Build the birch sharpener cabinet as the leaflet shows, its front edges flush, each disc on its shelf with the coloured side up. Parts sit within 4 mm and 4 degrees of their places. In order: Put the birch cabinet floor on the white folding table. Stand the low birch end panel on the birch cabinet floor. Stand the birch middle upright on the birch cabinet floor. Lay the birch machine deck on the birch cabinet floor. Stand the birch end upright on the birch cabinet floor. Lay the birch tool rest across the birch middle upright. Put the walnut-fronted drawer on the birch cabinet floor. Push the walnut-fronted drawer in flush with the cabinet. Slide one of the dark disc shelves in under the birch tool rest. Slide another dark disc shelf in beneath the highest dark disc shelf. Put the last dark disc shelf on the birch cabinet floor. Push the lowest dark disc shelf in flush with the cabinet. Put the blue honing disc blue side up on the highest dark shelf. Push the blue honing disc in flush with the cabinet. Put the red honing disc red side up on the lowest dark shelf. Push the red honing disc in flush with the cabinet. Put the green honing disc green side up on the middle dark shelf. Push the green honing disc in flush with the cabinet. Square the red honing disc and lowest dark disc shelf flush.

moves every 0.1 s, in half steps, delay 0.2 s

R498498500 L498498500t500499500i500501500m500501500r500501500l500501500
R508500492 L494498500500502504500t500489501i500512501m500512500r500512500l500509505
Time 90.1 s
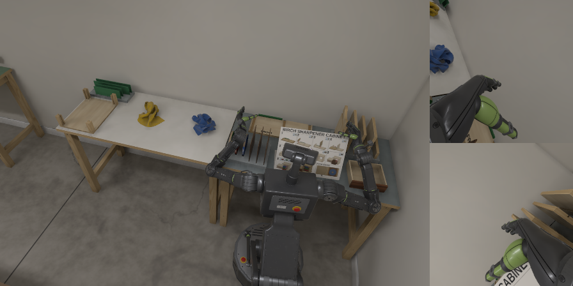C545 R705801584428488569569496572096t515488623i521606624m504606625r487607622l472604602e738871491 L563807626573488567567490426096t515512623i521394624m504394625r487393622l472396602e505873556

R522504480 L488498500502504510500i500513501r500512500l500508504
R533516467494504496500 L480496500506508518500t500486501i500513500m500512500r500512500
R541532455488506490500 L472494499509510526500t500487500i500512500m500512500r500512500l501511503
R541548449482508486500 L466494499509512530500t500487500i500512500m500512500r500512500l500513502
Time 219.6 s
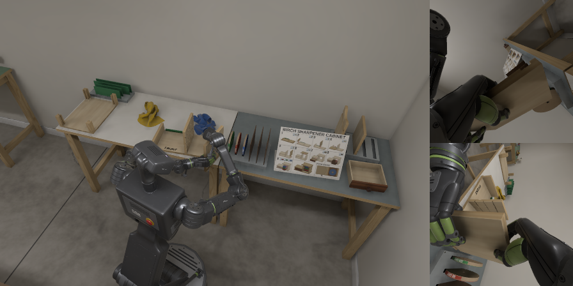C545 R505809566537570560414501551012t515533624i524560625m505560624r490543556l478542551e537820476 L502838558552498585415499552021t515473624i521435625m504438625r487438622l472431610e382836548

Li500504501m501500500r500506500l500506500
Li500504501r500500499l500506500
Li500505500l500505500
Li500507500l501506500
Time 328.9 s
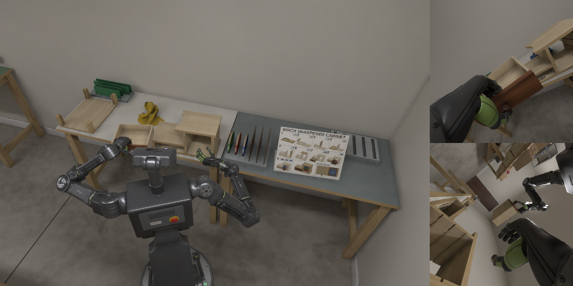C545 R489826557459474588409501458041t515519624i521575626m504575625r487575622l472577609e553844453 L386803535503594533493533406039t515480624i520427625m504427625r489425621l472423609e319805476

L548578505
L552578505504500500500
L552578503
L550580503
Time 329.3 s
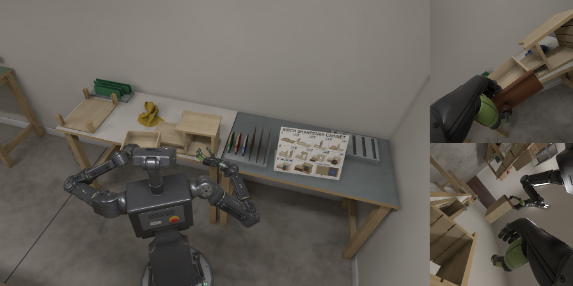C545 R489826557459474588409501458041t515519624i521575626m504575625r487575622l472577609e553844453 L395820537502594533493533406039t515480624i520427625m504427625r489425621l472423609e324814480

L548580505e534552507
L548580507504500500500e536550505
L550580507e538552503
L550580505e540550499
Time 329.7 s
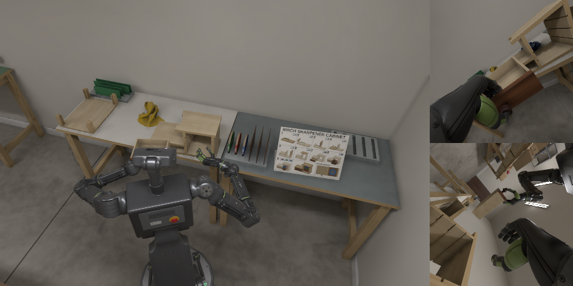C545 R489826557459474588409501458041t515519624i521575626m504575625r487575622l472577609e553844453 L407838539502594534493534406039t515480624i520427625m504427625r489425621l472423609e332826483

L546576505504500500500
L542570505
L532554501
L522534500
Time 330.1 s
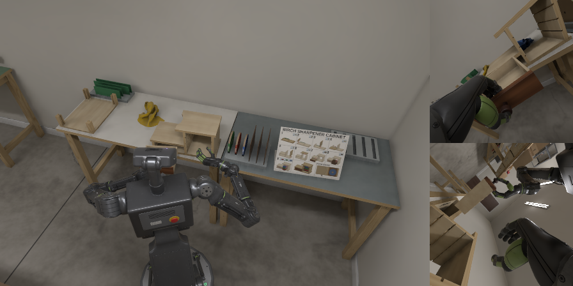C545 R490826557459474588409501458041t515519624i521575626m504575625r487575622l472577609e553844453 L418857541502594534493534406039t515480624i520427625m504427625r489425621l472423609e341837483

L510514500
hold
L498496498504500500500
Lt501464488r499504500l501503500
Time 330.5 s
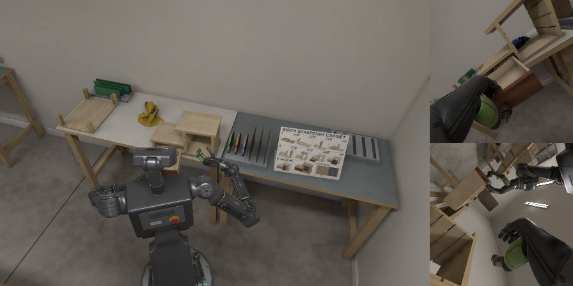C545 R490826557459474588409501458041t515519624i521575626m504575625r487575622l472577609e553844453 L422864541502594534493534406039t515480624i520427625m504427625r489425621l472423609e346843482

hold
L500494500
L500492510
L502492522502502500500r500505499
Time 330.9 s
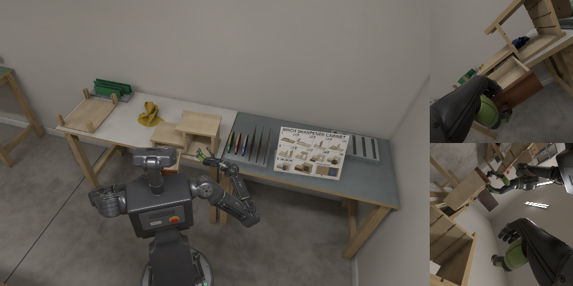C545 R489826557459474588409501458041t515519624i521575626m504575625r487575622l472577609e553844453 L422865541502594535493535406039t515480624i520427625m504427625r488425622l473423609e346843482

L505494526e502486516
L504494524502502498500e504488516
L504494522
L504494518504502500500
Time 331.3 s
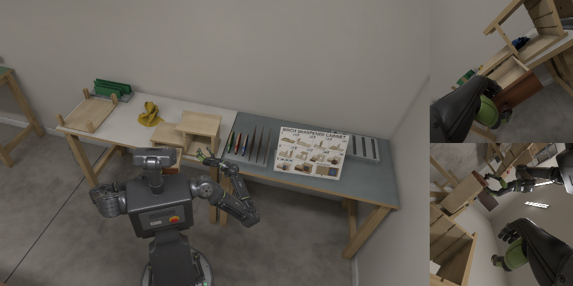C545 R490827557459474588409501458041t515519624i521575626m504575625r487575622l472577609e553844453 L423864547502594534491534406039t515480624i520427625m504427625r488425622l473423609e347841485

L502494516504504500500
L500496512
L498496506504502500500
hold
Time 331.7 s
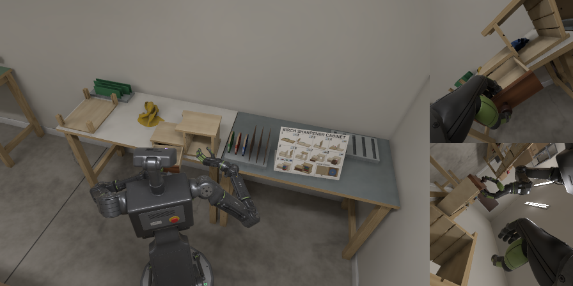C545 R490826557459474588409501458041t515519624i521575626m504575625r487575622l472577609e553844453 L424864551503594534490534407039t515480624i520427625m504427625r488425622l473423609e347840487

hold
L500494496
L500494498t501466489i500519495m501509498
L496496502502504500500t501470491i500517496m501508498
L494496506502506502500t500472492i500515496r500504499l500502500
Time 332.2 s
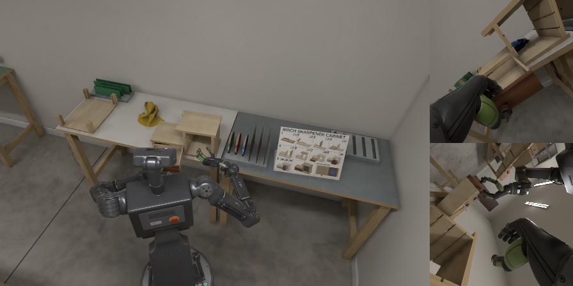C545 R489826557459474588409501458041t515519624i521575626m504575625r487575622l472577609e553844453 L424864552503594534489535407039t515480624i520427625m504427625r488425622l473423609e347840487

L492496510502506502500t500474493i500514496m500507498
L494496514502506500500t500476494i500513497
L494494522502506500500t500477494m500506498r500503499
L495494528502506500500t499477495
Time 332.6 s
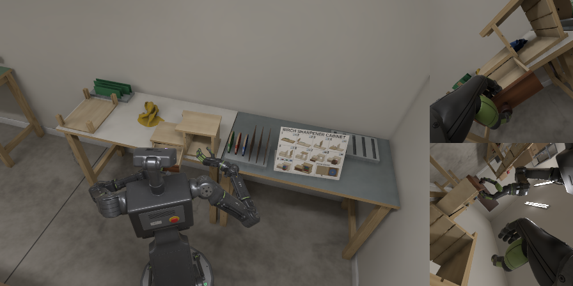C545 R489826557459474588409501458041t515519624i521575626m504575625r487575622l472577609e553844453 L424864553503594534485534407039t515481624i521427625m504426625r488425622l473424609e346839487

L497496534504504500500t499478495i499512498m501506499
L499496536504504498500
L501496540502506498500
L501496542t500478495i500511497m500505498r500502500e510482520
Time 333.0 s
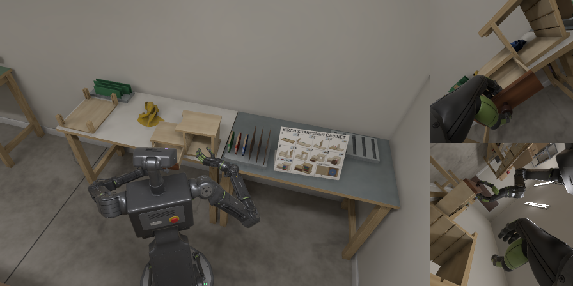C545 R489826557459474588409501458041t515519624i521575626m504575625r487575622l472577609e553844453 L423864560504594533482534408040t515482624i521427625m504427625r488426622l473424609e346837489

L505496548504502500500
L507496550504502500500
L509498552i500511498
L509496552
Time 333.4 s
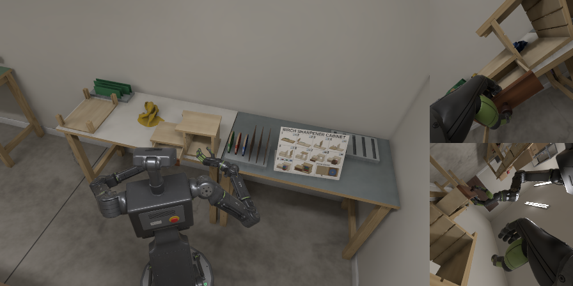C545 R489826557459474588409501458041t515519624i521575626m504575625r487575622l472577609e553844453 L424864570505594534479534408040t515482624i520427625m504427626r487425622l473424609e348834493

L509496548
L507498538
L502496520
hold
